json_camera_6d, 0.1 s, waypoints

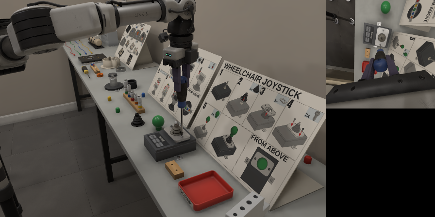R 56 -71 839, 4 90 44, 65 -36 67, 31. Base. Camera 541, -4 -90 -43
{"arm": {"position": [0.056, -0.071, 0.839], "rotation": [-0.760, -0.253, 0.598, 0.648, -0.357, 0.673], "gripper": 0.031}, "base": [0.000, 0.000, 0.000]}

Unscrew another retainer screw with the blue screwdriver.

{"arm": {"position": [0.056, -0.067, 0.841], "rotation": [-0.464, -0.370, 0.805, 0.885, -0.237, 0.401], "gripper": 0.022}, "base": [0.000, 0.000, 0.000]}
